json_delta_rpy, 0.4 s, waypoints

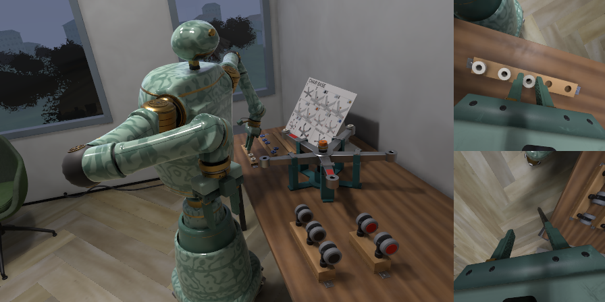R 370 -441 300, 0 0 -100, 42 91 0, 63. L 57 431 54, -26 -21 -94, -61 79 0, 25. Base. Camera 684 -954 737, -44 80 -41, 90 42 -13

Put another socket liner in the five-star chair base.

{"right": {"position": {"x": -0.1, "y": -0.2, "z": -0.1}}, "left": {"position": {"x": 106.4, "y": -0.8, "z": 116.8}, "rotation": {"roll": 0.0, "pitch": 0.0, "yaw": -8.8}, "grip": 0.00}}
